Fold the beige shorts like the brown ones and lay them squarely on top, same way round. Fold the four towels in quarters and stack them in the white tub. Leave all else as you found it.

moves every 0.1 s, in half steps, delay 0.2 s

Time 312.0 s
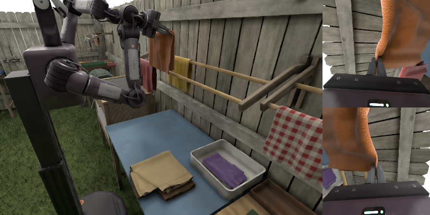C526 R507512488579534551529406519005e462581443 L481513527579534551471594482005e368478539

B486540505
B488534504
B490526503
B492519502
B495512502
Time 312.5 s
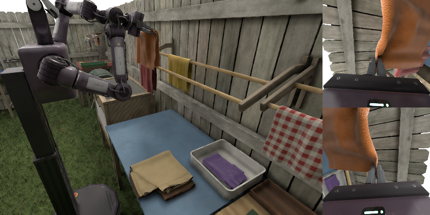C526 R489512507578534552529406519005e446581460 L462513546578534552472594481005e351478554

B498506501
hold
hold
hold
hold
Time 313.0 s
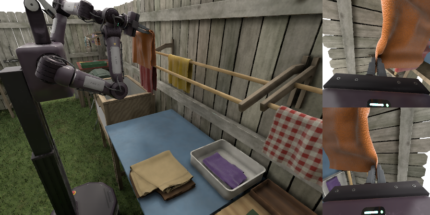C526 R485513510578534553529406519005e443581462 L459513549578534553471594481005e348478556

hold
hold
R496502500 L496502500
R498512499e499516502 L498512499e506516501
R500526500e498528503 L500526500e504530500
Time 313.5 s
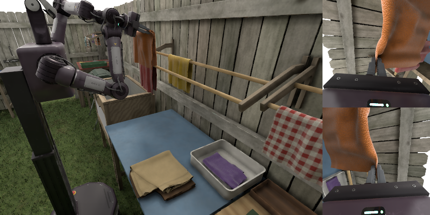C526 R485512510578534553528406519005e443581462 L459513549578534553472594481005e347478556

R500538500e499540502 L498538499e504540500
R497548501e496550500 L497548501e508544502
R494550499e494554499 L496552500e508546502
R494542499e497546501 L496542500e506544501
R496538500e499540502 L496536500e504542500
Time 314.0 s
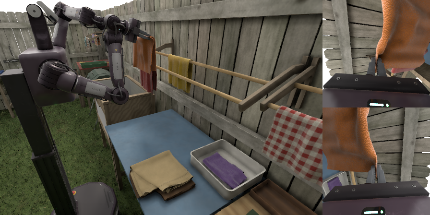C526 R486523510578534553529406519005e442592462 L459523549578534553471594481005e348488557

R496536500e499540502 L497536498e504542500
R498540499e499542502 L497540498e504542500
R498540499e499544502 L497542501e504544500
R498540499e498542503 L497540501e504544500
R496538500e498542503 L496538500e504542500
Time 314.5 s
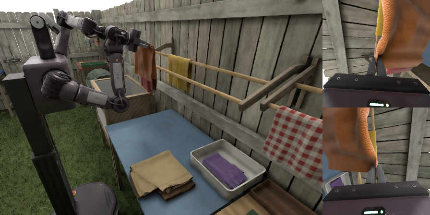C526 R485534510578534553529406519005e442604462 L459535549578534553471594481005e348499557

R496538500e499540502 L496536500e504542500
R496530500e502534504 L497528498e503542499
R496516500e503520507 L497516498e501532498
hold
hold
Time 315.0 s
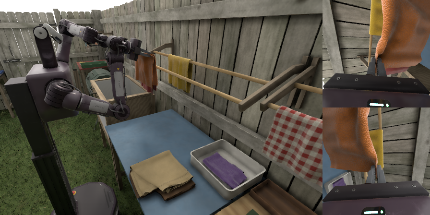C526 R485545510578534553529406519005e443613462 L459545549578534553471594481005e347510556

hold
hold
R498500499
hold
hold
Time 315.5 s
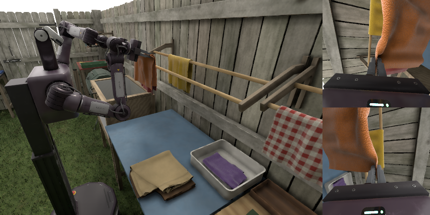C526 R485544510578534553529406519005e443613463 L459545549578534553471594481005e347510556

hold
hold
hold
hold
hold
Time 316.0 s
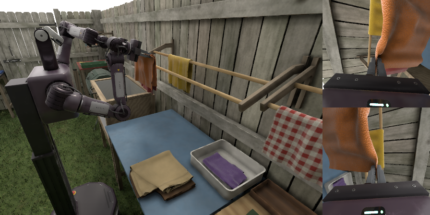C526 R485545510578534553529406519005e443613463 L459545549578534553471594481005e347510556

hold
hold
R500526493499504502500 L503526495499504502500
R504556486498506503500 L510556492498506503500
R506568482497508505500 L515568490497508505500
R507566481497508505500 L516566489497508505500
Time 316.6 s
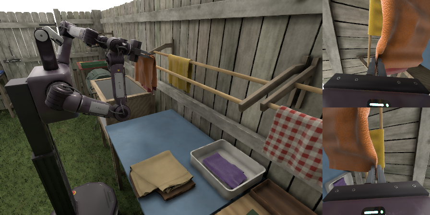C526 R485549509578535551530406519005e442617459 L459549548578536551470593481005e350511558

R505564480497508505500 L514564488497508505500e528512507
R501564482497508505500 L513564487497508505500e529512506
R501564482497508505500 L513564487497508505500e532516509
R502564480496508507500 L514564488497508505500e533520510
R504564481496508507500 L516564489497508505500e533520508
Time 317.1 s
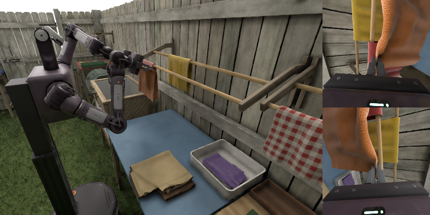C526 R488567504580540544536409519005e437629446 L465567545580541544464591481005e357515560

R503564483497508505500 L518564490497508505500e533520508
R503564483497508505500 L516564489497508505500e535522507
R502564480497508505500 L515564486497510505500e535524507
R501564479498510508500 L518564485496512507500e534526509
R501566479497512510500 L518564485498512508500e533528510
